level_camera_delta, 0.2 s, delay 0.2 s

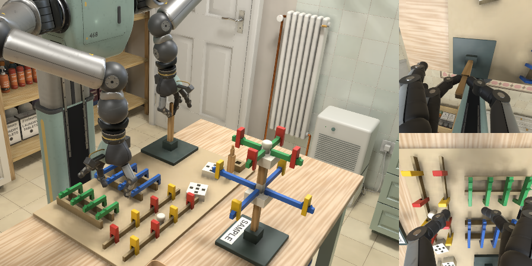R -186 677 963, 0 100 0, -86 0 51, 60, tips 0 -39 145, 23 103 129, 0 39 147, -23 103 129. L -62 627 1351, 9 98 15, -56 18 -81, 7, tips 0 10 142, 23 -78 145, 0 -14 147, -23 -83 144. Base. Camera 795, 3 46 89, 100 -6 0

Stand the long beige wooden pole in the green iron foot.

R602492557500484501518t500490500i500500499m500508500r500500499 L501459500500500500533t500521503i500483490m500486499r500487491 B500500500
